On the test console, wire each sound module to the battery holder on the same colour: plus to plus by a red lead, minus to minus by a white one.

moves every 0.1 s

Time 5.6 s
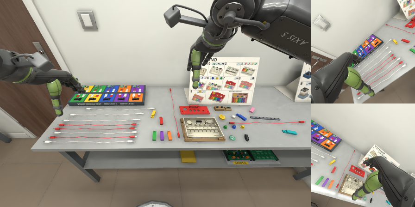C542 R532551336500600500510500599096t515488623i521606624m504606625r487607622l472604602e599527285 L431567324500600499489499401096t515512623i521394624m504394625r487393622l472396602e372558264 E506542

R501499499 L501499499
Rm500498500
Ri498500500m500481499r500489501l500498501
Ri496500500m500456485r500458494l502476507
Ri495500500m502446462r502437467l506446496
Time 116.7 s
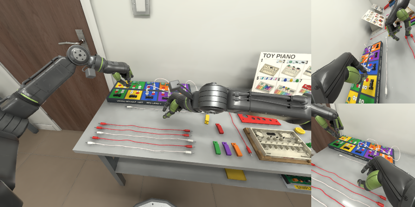C542 R507592332448586501503501600012t514528625i515566626m507544574r490540566l479539559e606551286 L468582367523596516414528458000t515462625i517451625m506457571r490460563l479461557e393567294 E506542

R440505500500502504500e449509534 L463507479486478495500t500494499i500501500l500499499
R441506500500502504500t500501500e448509529 L464513475486478494500t501496499i500499500m500500501r500500501l501500501
R441506501500502504500e446510525 L465517471486479494500t500496499i500499500m500500502r500500502l501500502
R441505501500502504500e444510520 L466518470487479495500t500496499i500501500
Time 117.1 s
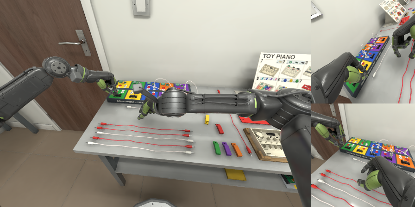C542 R481595332444583501506503600011t515529625i515566626m507544574r490540566l479539559e584555300 L452588357528596505435522427000t515461625i517450625m506457571r490460563l479461557e380566278 E506542

R441505500501502505500e444509515 L466519470487479495500t500497499i500499500m500500502r500500501l500500501
R442507500500502504500 L466520469486478495500t501495498i501502499r500500501
R442505501500502504500 L466518469486478494500t501493498i501505498m500500499r500500499l500500499
R442507501501502504500e444510501 L468522471487480495500m500500497r500500498l500500498
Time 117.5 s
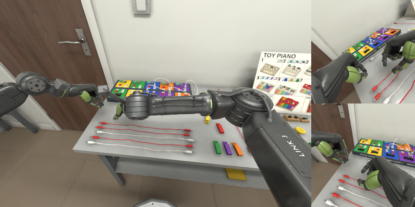C542 R455596333439579502509504600010t515529625i515566626m507544574r490540566l479539559e560558305 L437595344535594497464510407000t515459624i517448626m506457573r490460564l479461558e371560259 E506542

R446512501501501504500e447510497 L472527475489482496500t500495499r500500497
R464523501501501503500e463520495 L482531484493488497500m500500497r500499498l500499498
R483532500e481535493 L492532492496495499500m500499498r500499498
R496524500 L499521498
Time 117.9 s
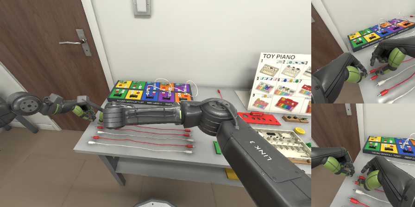C542 R439606334436577504510503599010t515529625i515566626m507544574r490540566l479539559e544568303 L429609337540591492481500402000t514459625i517448626m506457569r490459561l478460555e369556249 E506542

hold
R502501500 Lt501496498i501505499
hold
Li501505498
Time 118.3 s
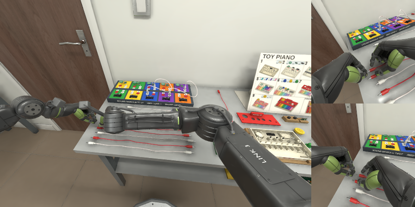C542 R438609334436577504510503599010t515529625i515566626m507544574r490540566l479539559e544571302 L429611337540591492481500402000t515459624i517448626m506456569r490459561l478460555e369557249 E506542

hold
R502499500 L502499499
L503499499t500497499i500499500m500500501r500500501l501501501
R502498500 Lm500500502r500501502l501501502
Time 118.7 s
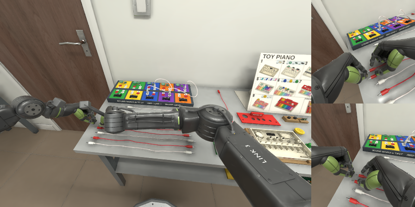C542 R438609334436577504510503599010t515529625i515566626m507544574r490540566l479539559e544571302 L429611336540591492481500402000t514461624i518451625m506456569r490459561l479460555e369557249 E506542

Lm500501503r500501502
Lr500500502
Lm500500501l500500501
hold
hold
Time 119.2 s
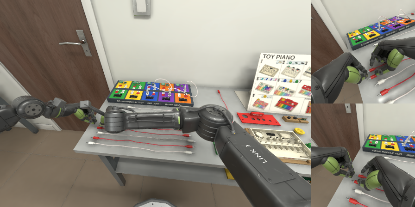C542 R438609334436577504510503599010t515529625i515566626m507544574r490540566l479539559e544571302 L429611336540591492481500402000t514462625i518450625m506456572r490459564l479461558e369557249 E506542

R501505503t500502500i500498500 L506503504t500497499
R500510506500501500500t500505499i500495499m500500498r500500499l500500499 L510507507i500498500
R500511505t500501500i500499500m499500500r500500501l500499500 L508509506
R501508502t500504499i500496499m500500499r500500499l500500499 L504508503
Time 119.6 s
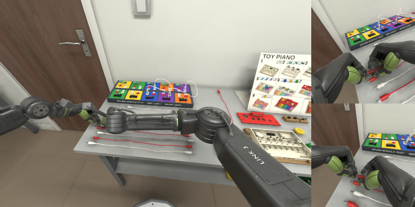C542 R438613336436577504511503599006t515532624i516563626m506544573r490540566l479539559e543573302 L432614339540591492481500402000t514462624i518450625m506456572r490459564l479461558e370559253 E506542

R501507499t500499500i500501500m500500501r500500501l500500501 L502507500i500499500
R501506499t500503499i500497499m500500499r500500499l500500499e498509498 L502506499
R501503499m500500498r500501498l500501498e499508498 L501503499
Ri500497499m500500497r500500497l501500497 Li500498500
